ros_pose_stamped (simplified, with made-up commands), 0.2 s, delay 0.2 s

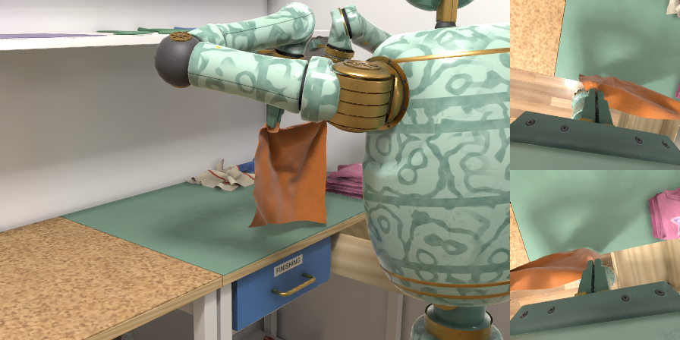R 435 -54 1096, 26 5 -96, 18 -98 0, 2. L 396 139 1094, 26 4 -97, 18 -98 0, 2. Base. Camera -598 1001 1312, 75 -61 -24, -63 -78 0
right_pose: {position: {x: 0.4349, y: -0.0538, z: 1.0962}, orientation: {x: -0.987, y: -0.091, z: -0.134, w: 0.012}}
right_gripper: {position: 0.0020}
left_pose: {position: {x: 0.3958, y: 0.1385, z: 1.0936}, orientation: {x: -0.987, y: -0.089, z: -0.131, w: 0.011}}
left_gripper: {position: 0.0024}
base: {forward: 0.0000, left: 0.0000, turn_left: 0.000}

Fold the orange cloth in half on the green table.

right_pose: {position: {x: 0.3804, y: -0.0633, z: 1.0914}, orientation: {x: -0.991, y: -0.092, z: -0.097, w: 0.007}}
right_gripper: {position: 0.0034}
left_pose: {position: {x: 0.3418, y: 0.1282, z: 1.0887}, orientation: {x: -0.991, y: -0.089, z: -0.095, w: 0.008}}
left_gripper: {position: 0.0037}
base: {forward: 0.0001, left: -0.0001, turn_left: 0.000}
